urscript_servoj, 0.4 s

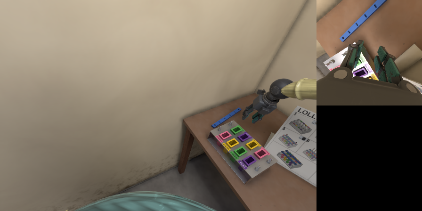R joints 117 36 37 95 115 42 40, 820 -237 149, 13 16 -98, 1 -99 -16, 42. Torso joints 728. Base. Camera 126 29 779, 66 26 -71, 37 -93 0
servoj([2.0432, 0.6277, 0.6374, 1.6652, 2.0119, 0.7373, 0.6915])
rq_move(159)
set_torso([0.728])
set_base([0.000, 0.000, 0.0000])

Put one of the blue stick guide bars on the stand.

servoj([1.9675, 0.4864, 0.6474, 1.4659, 2.1290, 0.8324, 0.8941])
set_base([0.000, 0.000, -0.0004])
